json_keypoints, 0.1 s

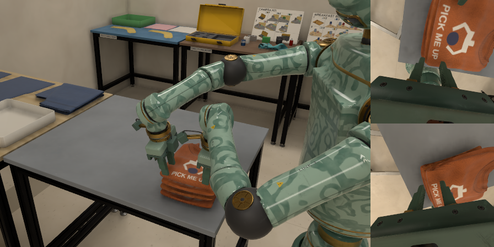R 535 -20 115, -17 -19 -97, -25 -94 22, 36. L 412 9 115, 5 -19 -98, -25 -95 18, 35. Base. Camera 399 801 686, 9 -89 -45, -99 -12 3
{"right": {"points": [554.4, 2.1, 230.8, 541.5, 6.0, 108.4, 527.6, -46.6, 120.9]}, "left": {"points": [405.2, 32.2, 232.8, 404.9, -17.5, 120.2, 418.6, 35.1, 110.5]}, "base": [0.0, 0.0, 0.000]}

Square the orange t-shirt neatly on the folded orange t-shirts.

{"right": {"points": [553.7, 2.5, 224.4, 541.1, 6.5, 101.9, 527.1, -46.1, 114.3]}, "left": {"points": [405.6, 32.3, 226.3, 405.5, -17.4, 113.7, 419.1, 35.2, 104.0]}, "base": [0.1, 0.1, 0.000]}
